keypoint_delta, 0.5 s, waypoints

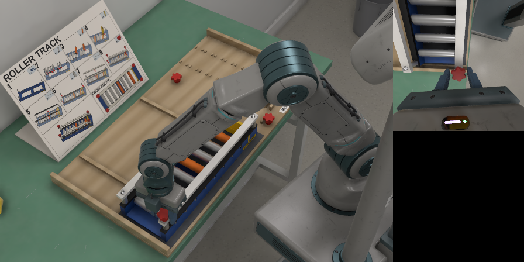R -121 1146 725, 0 100 1, 88 0 -48, 41. Base. Camera 2088, -3 76 65, 100 4 0

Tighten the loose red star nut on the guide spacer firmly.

R501500500505500433495499567 B500500500
